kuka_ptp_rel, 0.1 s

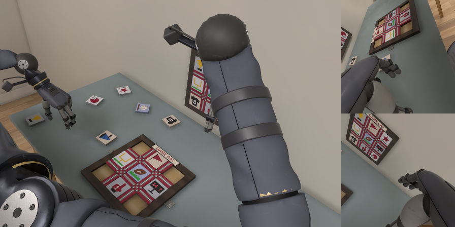R joints 119 72 -74 117 -89 98 -135, 437 -312 377, 0 0 -100, 100 0 0, 96, tips 15 -12 123, 21 106 124, 4 106 125, -13 107 122, -28 104 102. L joints 83 88 -98 130 105 -48 -43, 352 260 68, 0 0 -100, -28 96 0, 72, tips 15 -4 125, 24 -90 126, 6 -90 126, -10 -40 66, -21 -39 60. Torso joints 635. Camera 9 -491 721, 63 47 -62, 64 -77 7

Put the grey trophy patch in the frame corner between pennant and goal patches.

R: PTP_REL {A1 -0.03, A2 -0.06, A3 -0.03, A4 -0.05, A5 -0.04, A6 -0.02, A7 0.00}
L: PTP_REL {A1 -0.48, A2 1.41, A3 0.63, A4 -4.50, A5 4.74, A6 -5.88, A7 -10.95}
